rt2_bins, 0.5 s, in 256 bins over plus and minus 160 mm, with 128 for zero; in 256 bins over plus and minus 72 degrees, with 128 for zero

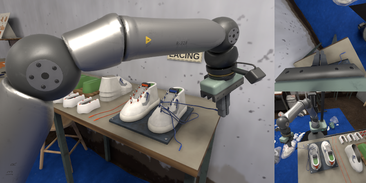R 564 -319 146, 27 -16 -95, -84 45 -31, 3. Base. Camera 69 -349 374, 77 52 -36, 56 -83 0

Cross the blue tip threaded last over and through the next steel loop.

0 137 185 53 155 145 77 254 128 128 128
